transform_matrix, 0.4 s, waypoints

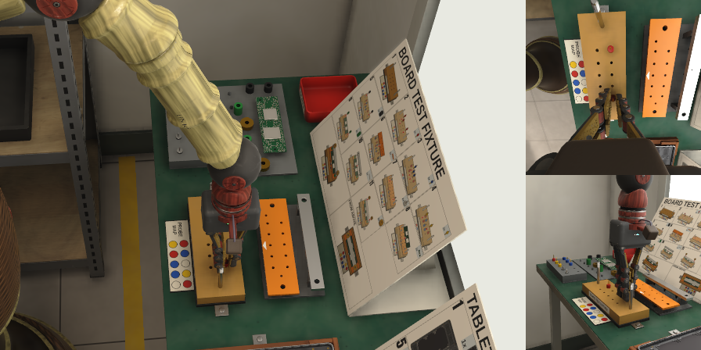R 462 -327 58, -1 1 -100, 86 -51 -1, 9. Camera -51 -949 1386, 41 44 -80, 79 -61 7
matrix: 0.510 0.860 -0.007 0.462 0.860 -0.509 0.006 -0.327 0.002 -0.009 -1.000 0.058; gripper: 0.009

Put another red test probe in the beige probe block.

matrix: 0.509 0.860 -0.004 0.462 0.861 -0.509 0.005 -0.328 0.003 -0.006 -1.000 0.052; gripper: 0.000
